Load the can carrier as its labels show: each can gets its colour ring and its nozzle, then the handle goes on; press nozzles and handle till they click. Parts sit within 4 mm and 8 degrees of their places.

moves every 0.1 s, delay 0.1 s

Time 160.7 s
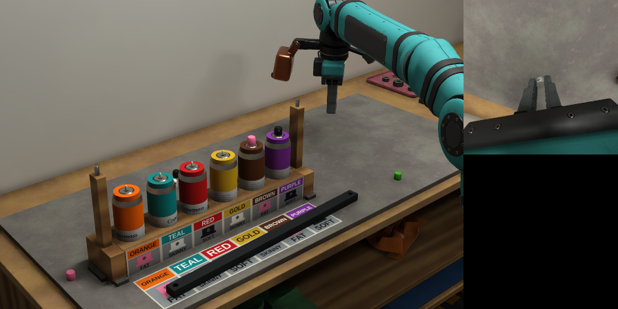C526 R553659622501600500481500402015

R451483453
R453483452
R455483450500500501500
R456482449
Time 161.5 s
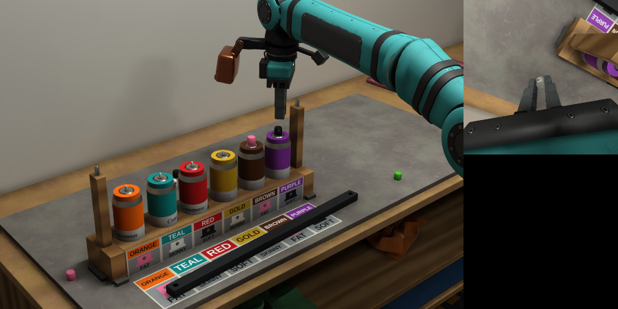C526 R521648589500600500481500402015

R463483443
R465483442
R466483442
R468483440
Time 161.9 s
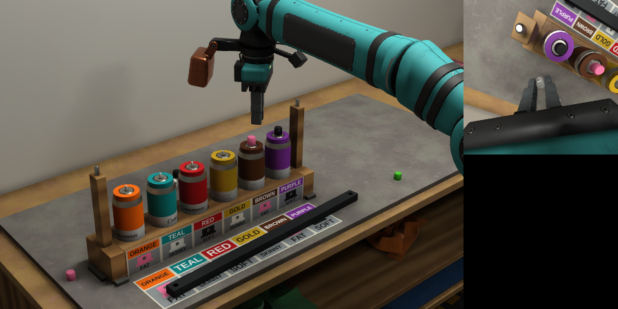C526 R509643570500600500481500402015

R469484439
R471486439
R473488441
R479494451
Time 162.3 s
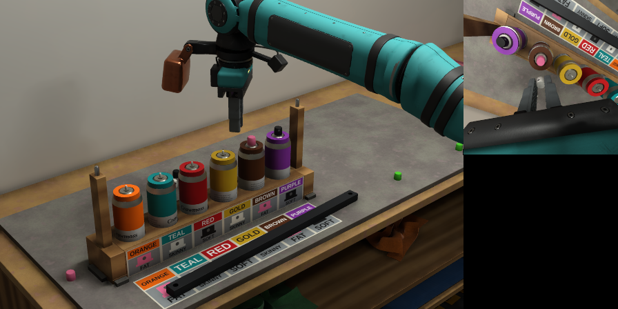C526 R499638550500600500481501402015

R485498464
R493501480
hold
R500500497
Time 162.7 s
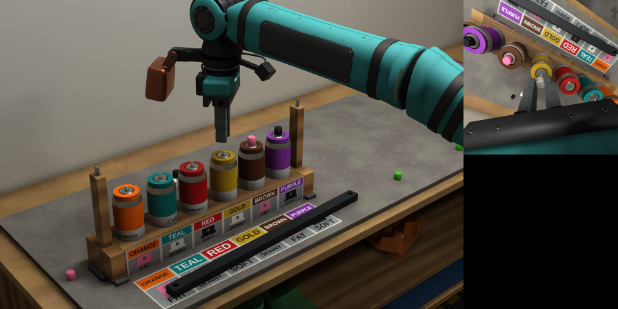C526 R495638540500600500481500402015

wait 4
R501499500
hold
hold
R501505500
R501511500
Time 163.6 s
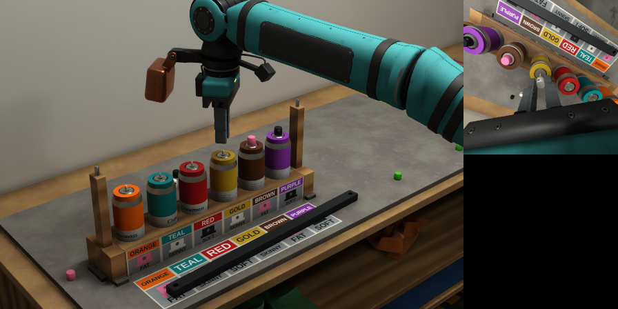C526 R495639540500600500481500402015

R501515500
R501514499
R501510499
R501507499
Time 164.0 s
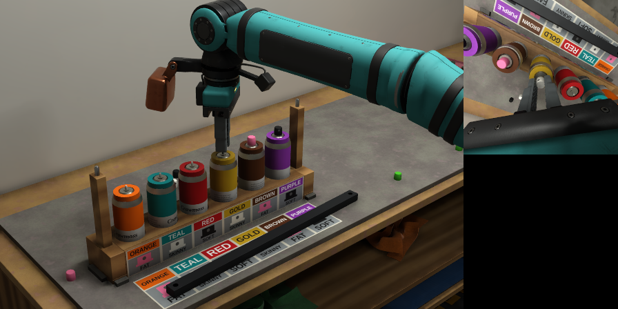C526 R495643541500600500481500402015

R501505499
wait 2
R501508499
R501510499
R501513499
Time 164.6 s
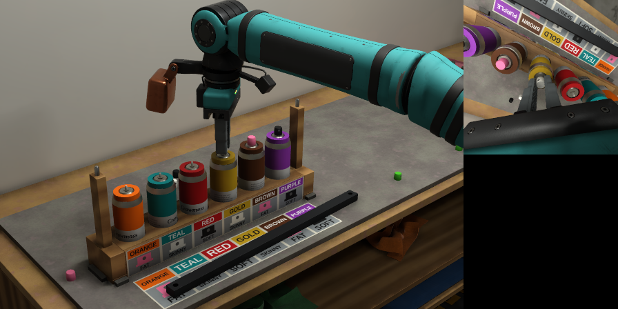C526 R495644541499600500481500402015

R500513500
R500513500
hold
R501505499
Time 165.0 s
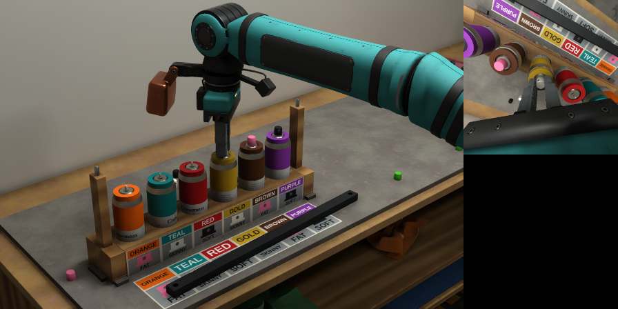C526 R495645541499600500481500402015

R501500499
R501499499
hold
hold
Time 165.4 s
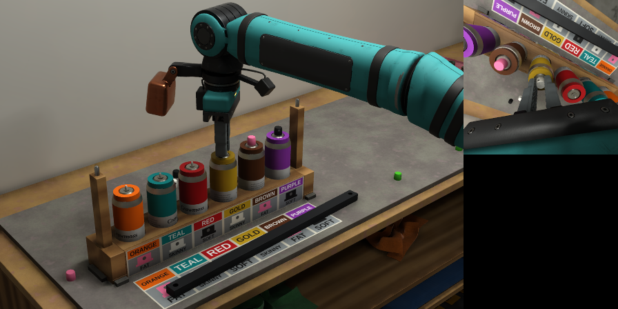C526 R495645541500600500481500402015

R501499499500500500515
hold
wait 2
R501497499
R501489499
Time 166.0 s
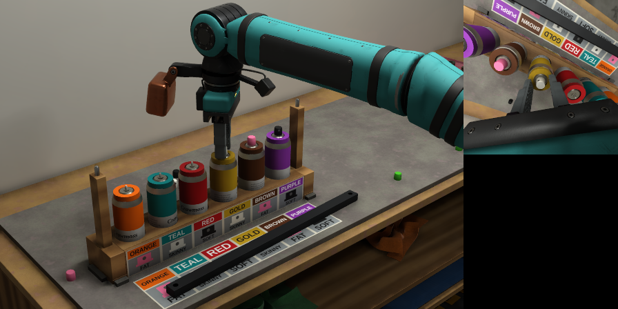C526 R495645541500600500481500402030

R500480501
R496476506
R492479514
R484493527
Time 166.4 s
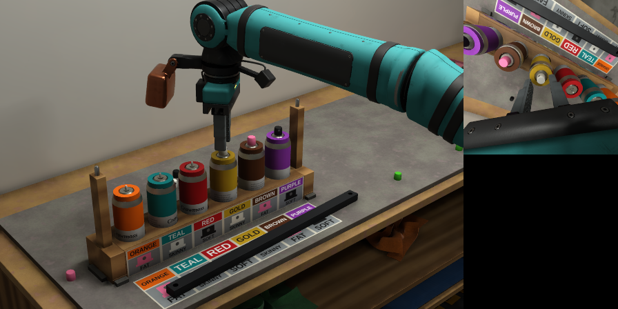C526 R494639542500600500481500402030

R478508538500500500503
R474523544
R473532546
R475536545
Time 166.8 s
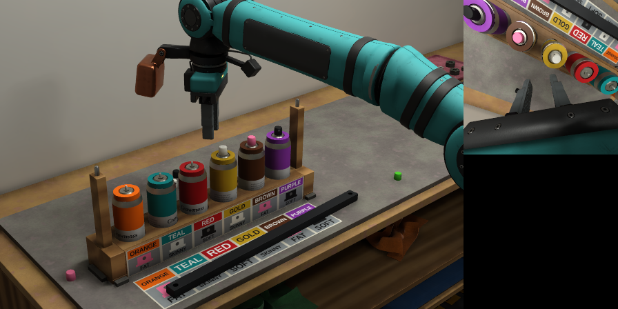C526 R485644556500600500481500402033

R475538544
R475540544
R474540544
R475539543
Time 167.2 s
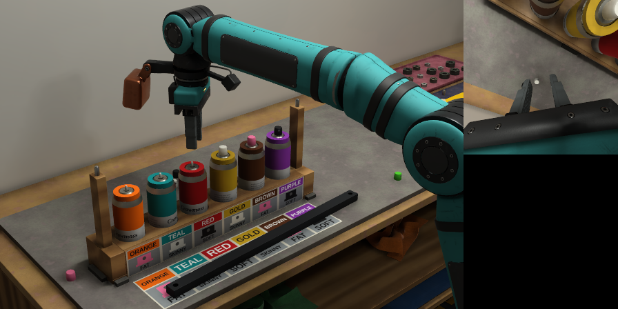C526 R478656570500600500481500402033

R476537541
R480530533
R485522524
R492511513
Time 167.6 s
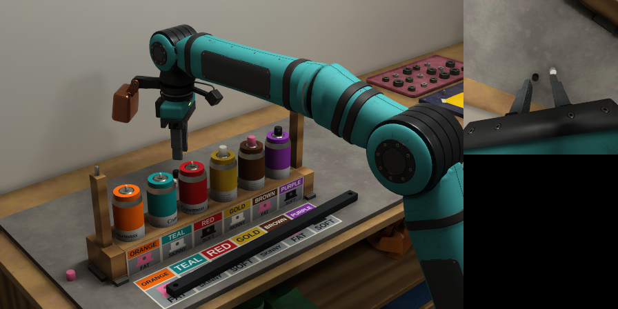C526 R470668584500600499481500402033

hold
hold
hold
hold
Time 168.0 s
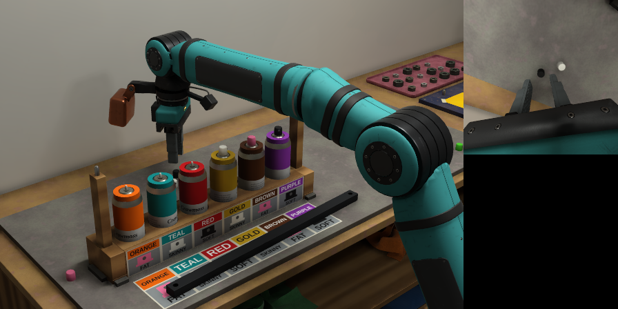C526 R468670586500600500481500402033

R500510498
R500520498
R500524498
R500521499
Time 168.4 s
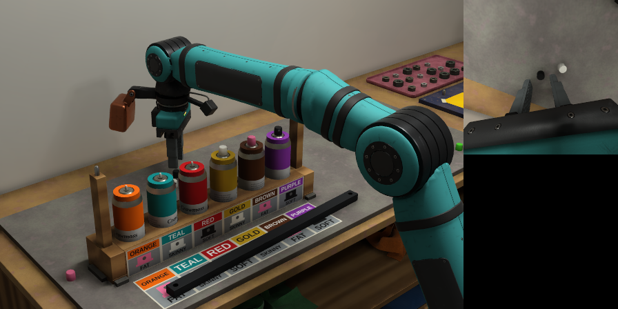C526 R468676586500600500481500402033

R501515499
R501512499
hold
hold
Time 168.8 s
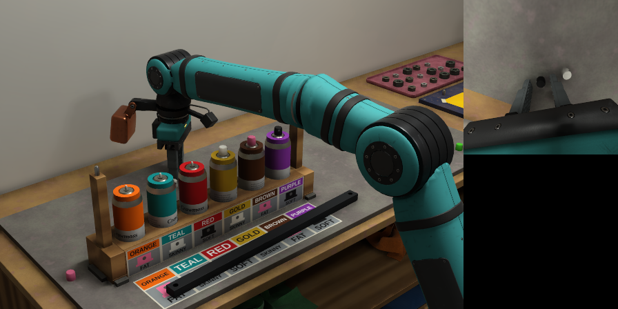C526 R468681586500600500481500402033

hold
R500499499500500500467
hold
hold
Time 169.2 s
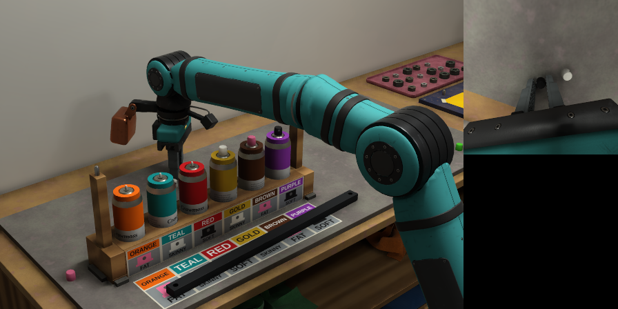C526 R468681586500600500481500402015

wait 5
R500499498
hold
hold
R500489498
R500476497
R502457493
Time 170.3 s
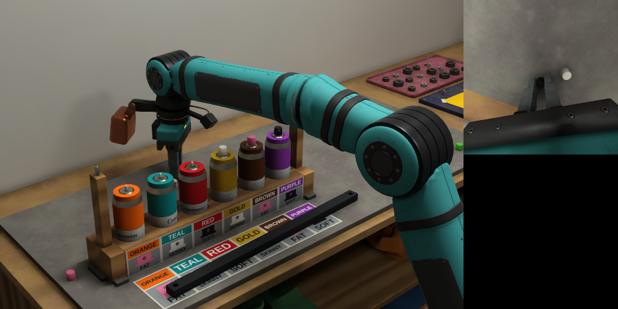C526 R468679586500600500481500402015

R503444488
R506439477
R508440467
R510447456
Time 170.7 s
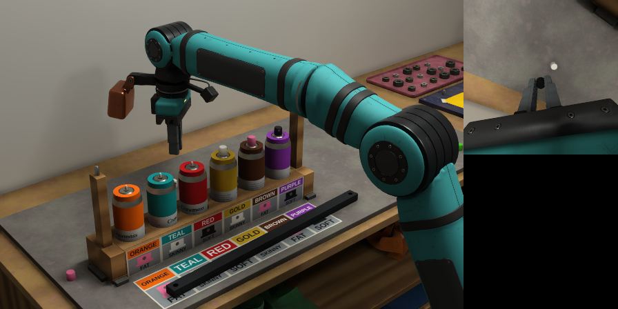C526 R470658578500600500482500402015

R511455448
R513465441
R514472437
R515478434
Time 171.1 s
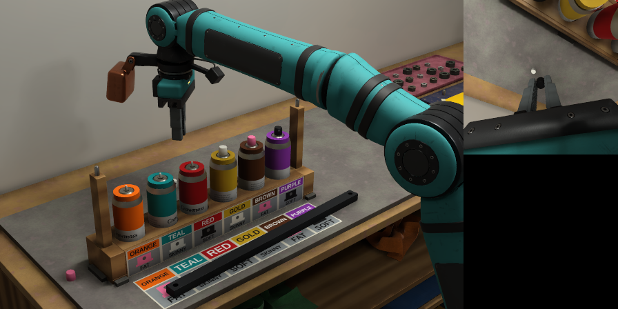C526 R473647561500600500481500402015

R516481433
R516483434
R515484437
R513486448
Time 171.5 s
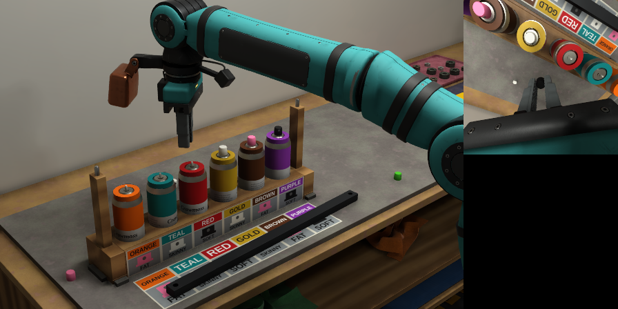C526 R478641539500600500481500402015

R509490461
R506494477
hold
hold
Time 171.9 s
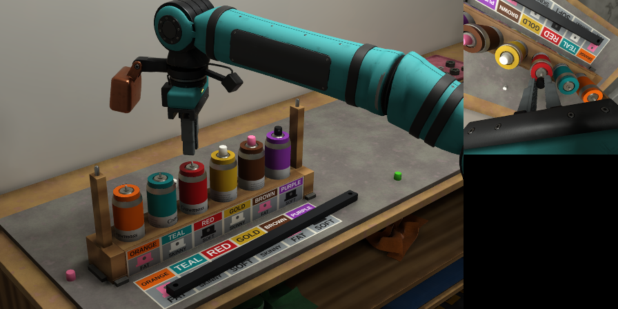C526 R481639529500600500481500402015

hold
hold
hold
R501498500
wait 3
R501505499
R501511500
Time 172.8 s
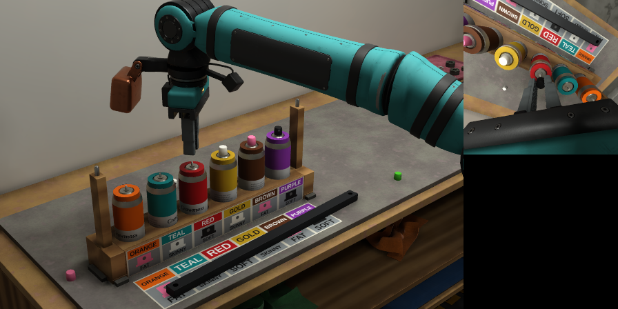C526 R481639529500600500481500402015

R501514500
R501513500
R501510499
R502508499
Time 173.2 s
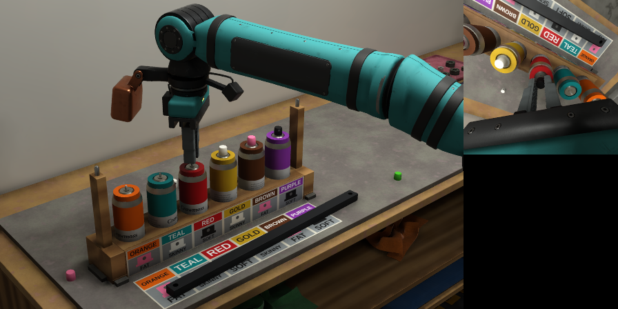C526 R481643529500600500481500402015

hold
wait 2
R500507499
R500510499
R501512499
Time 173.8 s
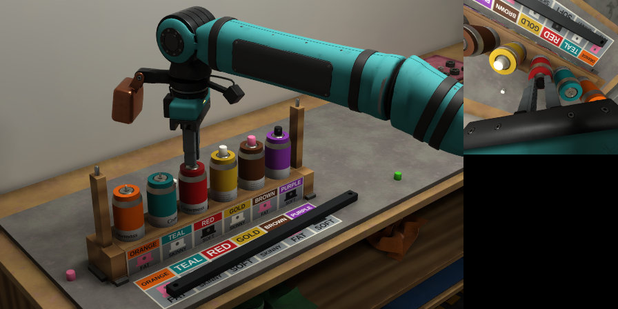C526 R481644529499600500481500402015

R501513499
R501513500
R501510500
R501504499
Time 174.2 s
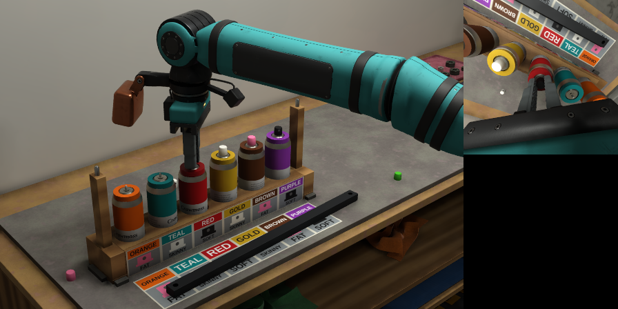C526 R481645529499600500481500402015

R501500499
R501499499
hold
R501499499
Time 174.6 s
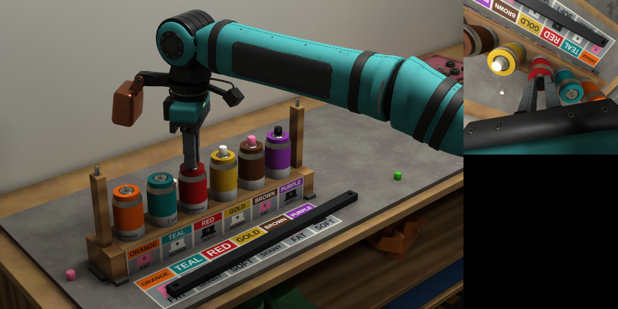C526 R481645529500600500481500402015

hold
hold
R501499499500500500515
hold
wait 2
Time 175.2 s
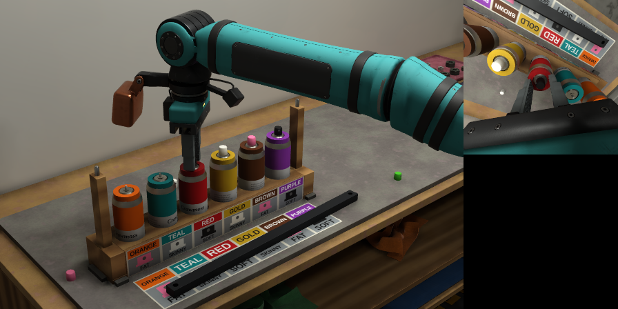C526 R481645529500600500481500402030

R501493499
R501485500
R500476503
R498471509
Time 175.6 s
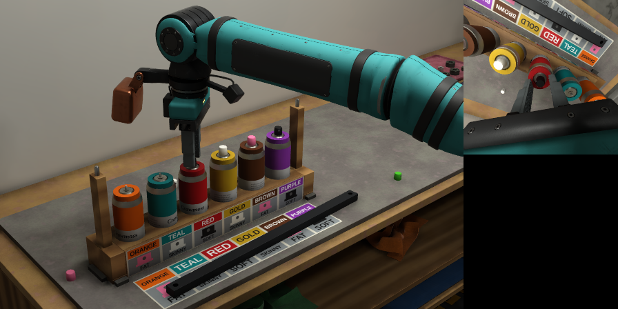C526 R481641529500600500481500402030

R495478520
R491494532
R488513542500500500503
R487527546
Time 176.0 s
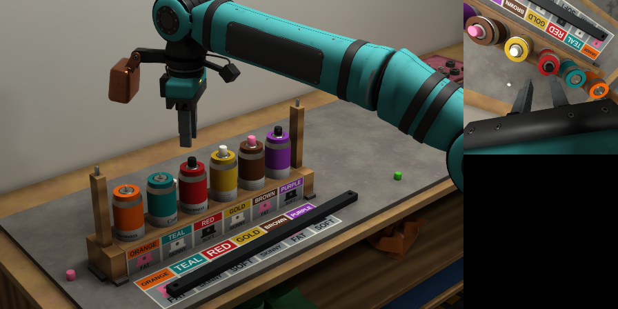C526 R478638538500600500481500402031

R487535547500500500503
R487540547
R487542546
R488543546
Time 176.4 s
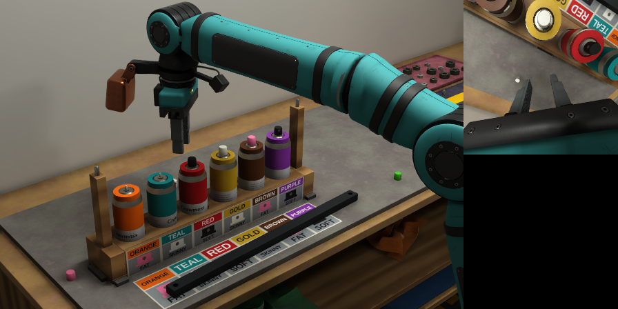C526 R473651555500600499481499402034

R488543544501500500500
R488542544
R489537538
R492528530
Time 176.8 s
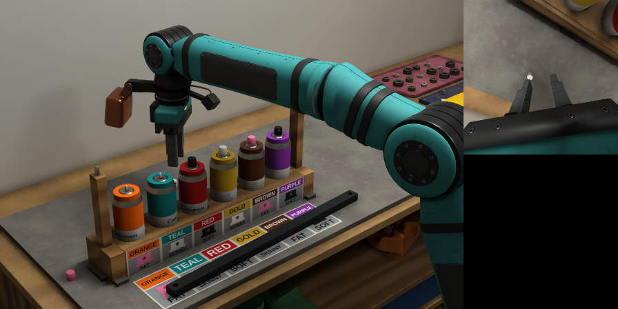C526 R469666570500600500481500402034

R495517519
R498507508
R499502502
hold
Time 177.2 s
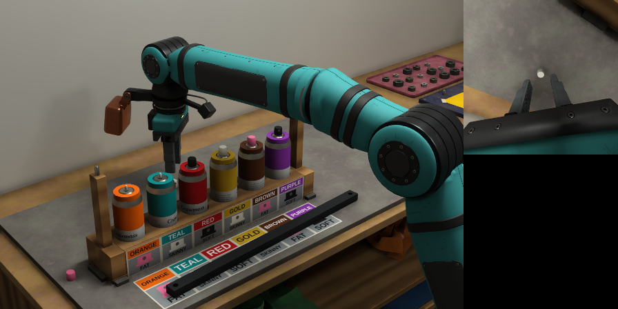C526 R468670575500600500481500402034

hold
hold
hold
R500499498
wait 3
R500510499
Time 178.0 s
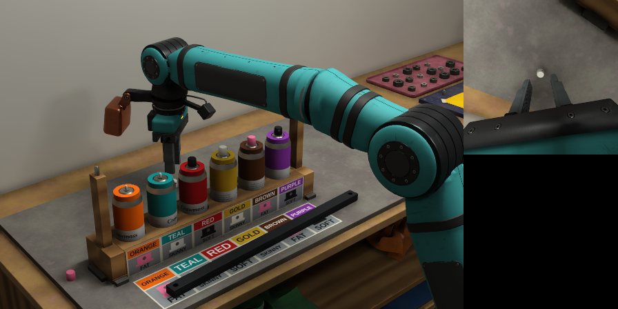C526 R468671575500600500481500402034

R500520499
R500524499
R501520499
R501515499
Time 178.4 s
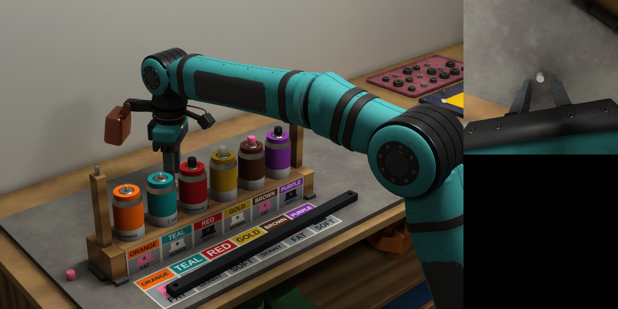C526 R467678575500600500481500402034

R501511499
R500507499
hold
hold
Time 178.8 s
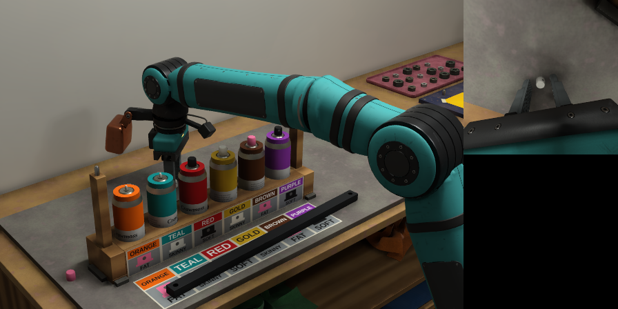C526 R467681575500600500481500402034

R501498499500500500466
hold
hold
hold
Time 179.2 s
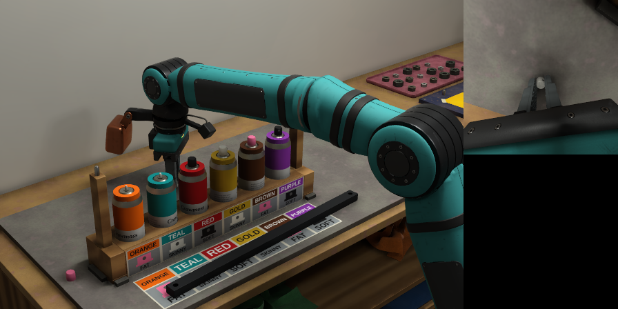C526 R468681575500600500481500402015

R500499499
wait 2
R500488499
R501476498
R501458494
R501447488
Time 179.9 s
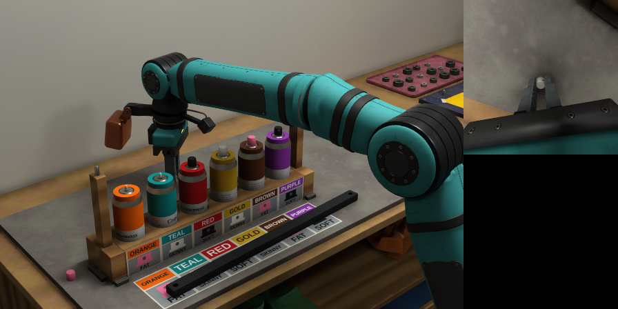C526 R468675574500600500481500402015

R500440478
R500441469
R501447457
R501454449
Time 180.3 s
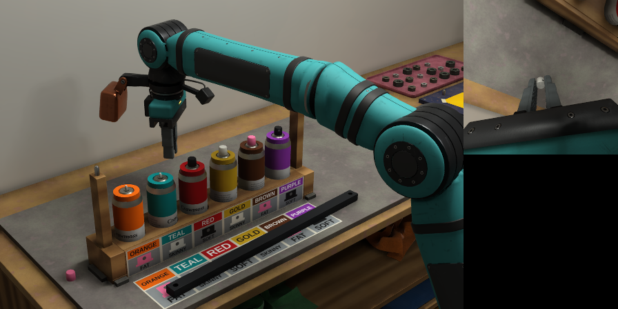C526 R467656565500600500481500402015

R501464441
R501471437
R501478434
R501480433
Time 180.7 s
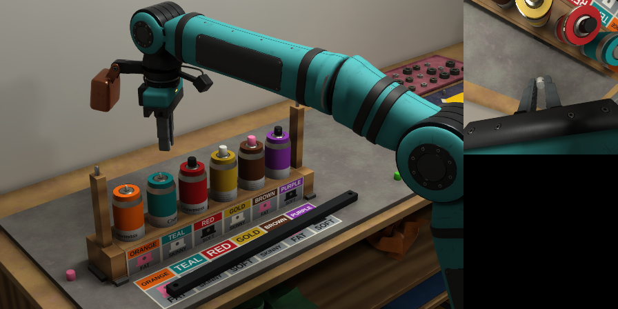C526 R468644542500600501481501402015

R501482434
R501484437
R501486448
R501490461
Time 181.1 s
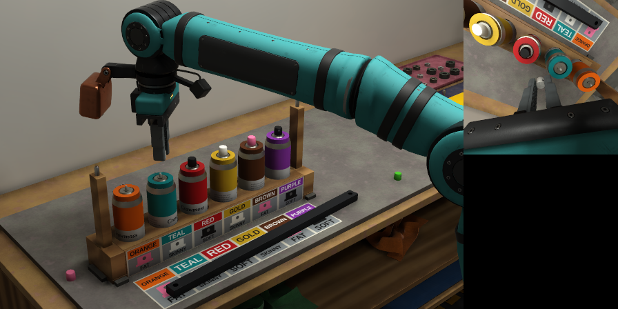C526 R467640524500600501481501402015

R501494478
hold
R501498497
hold
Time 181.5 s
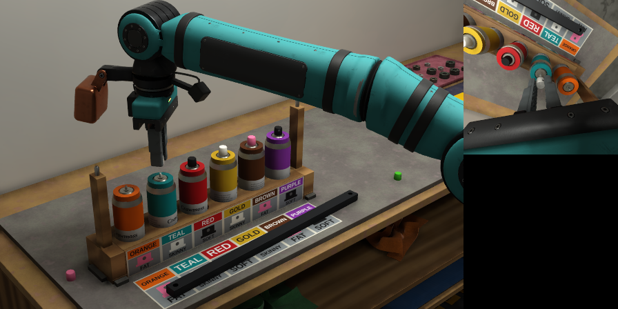C526 R467638518500600500481500402015

hold
R501505499
R501511499
R501514500
R501513500
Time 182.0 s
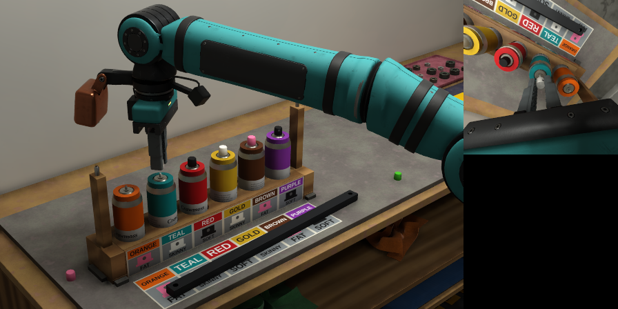C526 R467641518500600500481500402015

R501510500
R501508500
R501505500
R501504500
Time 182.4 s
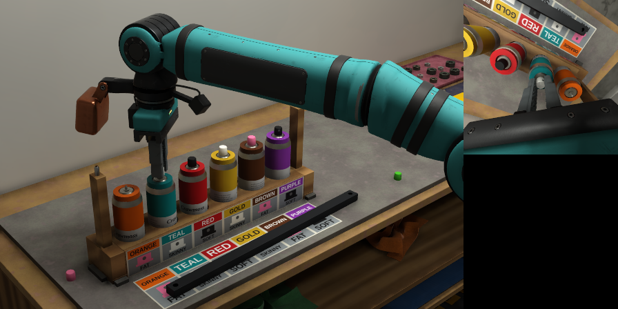C526 R467644518500600500481500402015

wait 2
R501506500
R501509500
R501511500
R501512500
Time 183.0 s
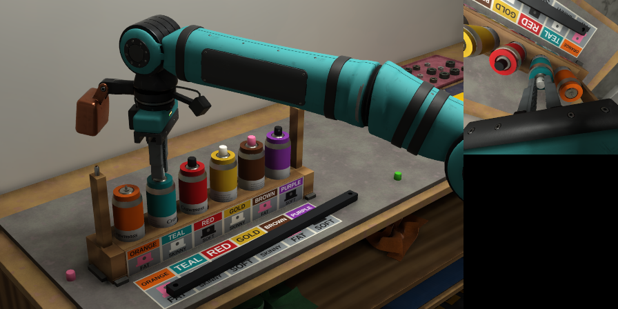C526 R467645518500600500481500402015

hold
hold
R501504500
R501500500
